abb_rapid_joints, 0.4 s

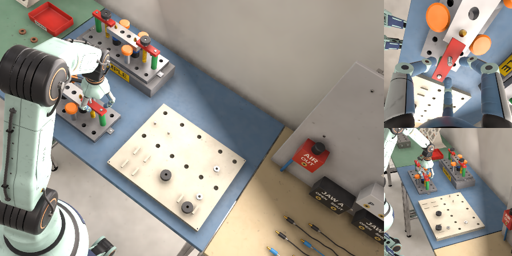R joints -21 15 115 2 43 20, 382 164 107, -3 6 -100, 100 -2 -3, 51, tips 0 -34 146, 29 17 146, -29 17 146. Torso joints 280. Base. Camera -61 -377 1149, 48 18 -86, 57 -81 16
MoveAbsJ [-20.6,15.1,115.1,1.7,42.9,20.4], vmax, fine, tool0;
g_MoveTo 51.4;
Set_thumb [0.0,-34.1,146.5];
Set_index [29.1,16.7,146.2];
Set_middle [-29.0,16.8,146.4];
Set_torso [280.0];
Set_base [0.0,0.0,0.0];

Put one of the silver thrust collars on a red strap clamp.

MoveAbsJ [-20.7,13.9,114.4,1.7,44.9,20.6], vmax, fine, tool0;
g_MoveTo 52.1;
Set_thumb [0.0,-33.9,146.4];
Set_index [30.0,16.8,146.1];
Set_middle [-29.2,17.0,146.4];
Set_base [0.0,-0.1,0.0];
